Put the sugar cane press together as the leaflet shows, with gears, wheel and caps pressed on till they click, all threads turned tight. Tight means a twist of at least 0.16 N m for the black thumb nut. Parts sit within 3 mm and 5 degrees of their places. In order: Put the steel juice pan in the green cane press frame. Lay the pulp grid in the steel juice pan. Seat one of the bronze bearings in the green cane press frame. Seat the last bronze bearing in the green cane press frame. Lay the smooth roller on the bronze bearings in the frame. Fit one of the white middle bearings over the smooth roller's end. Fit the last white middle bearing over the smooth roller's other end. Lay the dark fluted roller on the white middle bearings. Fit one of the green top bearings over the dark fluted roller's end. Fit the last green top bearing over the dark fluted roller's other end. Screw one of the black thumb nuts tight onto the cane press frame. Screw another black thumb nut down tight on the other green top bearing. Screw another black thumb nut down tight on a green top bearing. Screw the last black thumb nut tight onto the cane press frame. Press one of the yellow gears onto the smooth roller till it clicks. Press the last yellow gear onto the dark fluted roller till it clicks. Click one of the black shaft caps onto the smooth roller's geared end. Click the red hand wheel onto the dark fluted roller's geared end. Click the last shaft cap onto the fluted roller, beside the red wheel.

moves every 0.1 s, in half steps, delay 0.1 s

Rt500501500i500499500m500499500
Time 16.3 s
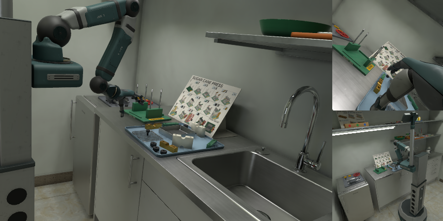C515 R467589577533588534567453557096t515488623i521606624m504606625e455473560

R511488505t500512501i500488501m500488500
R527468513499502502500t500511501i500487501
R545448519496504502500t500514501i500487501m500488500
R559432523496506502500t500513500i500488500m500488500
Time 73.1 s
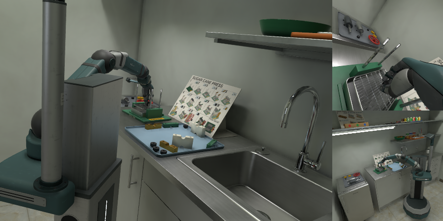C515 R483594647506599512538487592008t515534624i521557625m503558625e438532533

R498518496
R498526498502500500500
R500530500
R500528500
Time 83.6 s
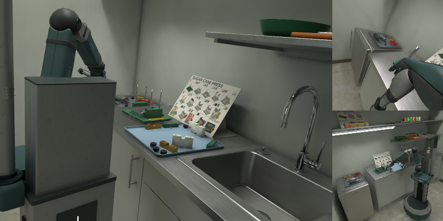C515 R423591603478597510543500590072t515487623i515606624m506544574e413499495

R502498499 B435503455
B432503453
B430503451
B431503452
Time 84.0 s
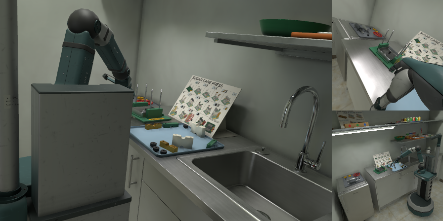C515 R461591579480597513555500583072t515487623i515606624m506544574e434499474

B433503453
B435503455
B439503458
B445502462
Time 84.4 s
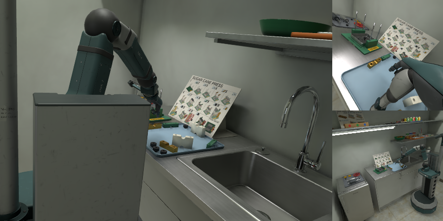C515 R495591550482597516567500575072t515487623i515606624m506544574e454499450

B453502469
B461501473
B470501479
R499502502 B479501486
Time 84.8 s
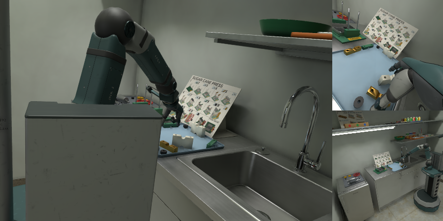C515 R515591528484597518573500568072t515487623i515606624m506544574e466499430

R498502503 B489501493
hold
R499500502
hold
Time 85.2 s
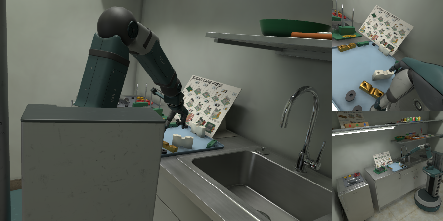C515 R518591523484597518574500567072t515487623i515606624m506544574e469499425

hold
B500500500 E502499
E520498
E551497
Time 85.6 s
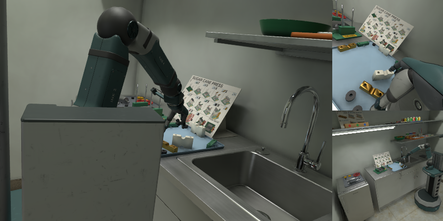C515 R518591523484597518574500567072t515487623i515606624m506544574e469499425

E585495
E610494
E617494
E605494
